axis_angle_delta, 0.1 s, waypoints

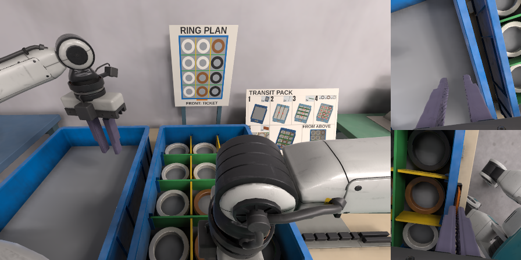R 260 45 908, 0 0 -100, -87 -49 0, 3. L 370 431 956, 0 0 -100, 34 -94 0, 28. Base. Camera 147 41 1291, 72 38 -58, 47 -89 0

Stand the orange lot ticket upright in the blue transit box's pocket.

right position: 0.0 0.0 -0.1; rotation: -0.02 0.11 0.99 0.5; gripper: 2.4
left position: 0.0 -0.1 0.0; rotation: 0.27 0.85 0.46 0.2
base: 0.0 0.0 0.1
